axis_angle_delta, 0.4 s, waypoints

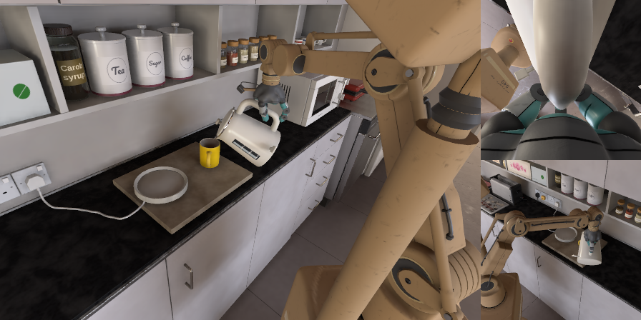R 637 202 255, -1 -4 -100, 76 -64 2, 26, tips 0 -8 118, 8 5 119, -46 26 119. Camera -219 412 651, 82 -13 -56, -9 -99 8

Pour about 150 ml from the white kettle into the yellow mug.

position: -0.2 -0.1 0.5; rotation: 0.97 -0.23 0.02 0.8; gripper: 1.1; thumb: 0.1 2.0 -1.7; index: -2.3 -1.6 -2.7; middle: 2.7 -1.8 -1.1
